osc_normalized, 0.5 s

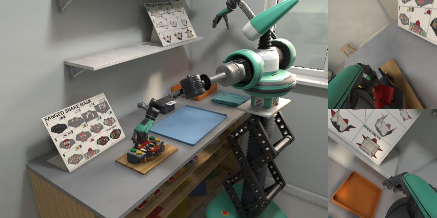R 509 -334 570, 0 0 -100, 99 10 0, 96, tips 15 -12 123, 21 106 124, 4 106 125, -13 107 122, -28 104 102. L 374 589 69, 3 9 -100, 13 -99 -8, 24, tips 17 -20 106, 16 -75 108, 6 -44 63, -10 -43 56, -22 -42 51. Base. Camera -637 1414 827, 65 -65 -40, -71 -70 -2

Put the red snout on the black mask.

[0.000, 0.000, 0.000, 0.000, 0.000, 0.000, -1.00, 0.000, 0.000, 0.000, 0.000, 0.000, 0.000, 0.000, 0.000, 0.000, 0.000, 0.000, 0.000, 0.000, 0.000, 0.000, 0.011, 0.003, -0.071, -0.031, 0.004, -0.014, 0.82, 0.000, 0.000, 0.000, 0.000, 0.000, 0.000, 0.000, 0.000, 0.000, 0.000, 0.000, 0.000, 0.000, 0.000, 0.000, 0.000, 0.000, 0.000]
